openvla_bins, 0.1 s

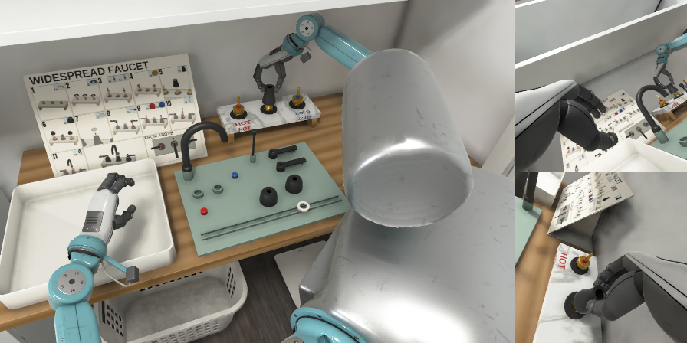R 37 -263 1098, -2 72 69, -98 -15 13, 24, tips 15 26 124, 22 65 125, 4 66 125. L -275 54 751, 14 -20 97, 7 98 20, 40, tips 15 -19 124, 21 -75 125, 4 -74 125. Base. Camera 709, 2 -73 -69

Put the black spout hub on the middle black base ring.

128 129 129 129 128 128 26 128 128 128 128 128 128 128 128 128 128 128 128 128 128 128 107 128 128 128 128 128 128 128 128 128 128 128 128
